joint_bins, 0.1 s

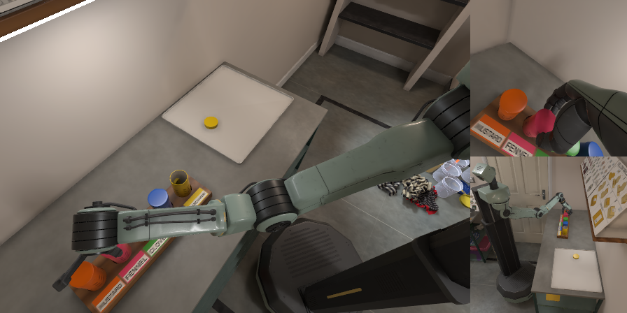R joints -87 57 54 -23 -92 47, 183 761 144, -11 -8 -99, 81 56 -14, 51, tips 19 19 149, 31 90 150, 9 90 150, -14 52 67. Torso joints 576. Base. Camera -76 526 822, 52 -20 -83, -31 -95 4

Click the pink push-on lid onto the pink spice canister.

126 123 135 122 131 129 81 128 128 128 128 128 128 128 128 128 128 128 128 128 128 128 128
